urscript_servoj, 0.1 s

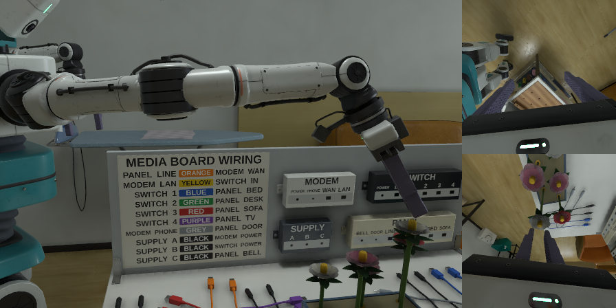R joints 122 78 -121 45 -101 66 -150, 422 -847 301, 25 -46 -85, 88 48 0, 26. L joints 112 59 -95 121 109 -88 -10, 381 205 314, 5 -14 -99, 95 30 0, 128. Torso joints 400. Base. Camera -272 -1004 538, 74 63 -23, 65 -76 2
servoj([2.1249, 1.3695, -2.1123, 0.7940, -1.7646, 1.1559, -2.6255]) # right
rq_move(204) # right
servoj([1.9605, 1.0320, -1.6528, 2.1118, 1.8972, -1.5348, -0.1745]) # left
rq_move(0) # left
set_torso([0.400])
set_base([0.000, 0.000, 0.0000])

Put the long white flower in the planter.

servoj([2.2016, 1.3754, -2.0830, 0.8227, -1.8283, 1.2397, -2.6286]) # right
rq_move(156) # right
servoj([1.9608, 1.0327, -1.6526, 2.1127, 1.8973, -1.5348, -0.1743]) # left
set_base([0.000, 0.000, 0.0001])
